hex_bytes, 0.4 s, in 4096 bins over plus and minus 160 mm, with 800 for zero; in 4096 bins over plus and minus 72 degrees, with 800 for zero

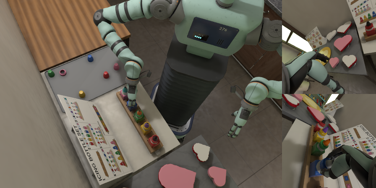R 25 1025 461, 1 100 1, -13 1 -99, 30, tips 12 19 104, 17 61 105, 3 62 105. L 459 892 299, 0 100 0, 31 0 95, 81, tips 13 10 103, 18 -89 104, 3 -90 105. Base. Camera 1137, 6 90 44, 100 -7 0

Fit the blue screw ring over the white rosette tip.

80581F8057F880FCAFD0A8008008008008008008008008007FB800801800800800000800800800800800800800800800800800800
